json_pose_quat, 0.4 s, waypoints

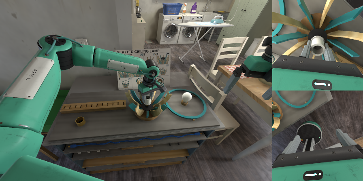R 498 -280 338, 0 0 -100, 0 -100 0, 110. L 594 65 114, -1 0 -100, -68 73 1, 37. Base. Head 14 42. Camera 135 19 603, 72 18 -67, 24 -97 0
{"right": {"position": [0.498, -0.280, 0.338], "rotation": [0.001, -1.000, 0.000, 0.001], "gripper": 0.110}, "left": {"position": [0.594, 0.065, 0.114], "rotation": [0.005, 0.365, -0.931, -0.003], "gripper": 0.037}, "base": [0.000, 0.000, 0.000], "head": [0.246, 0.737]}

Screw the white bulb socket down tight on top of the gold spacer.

{"right": {"position": [0.499, -0.280, 0.338]}, "left": {"position": [0.595, 0.065, 0.110], "rotation": [0.004, -0.101, -0.995, 0.000], "gripper": 0.025}}
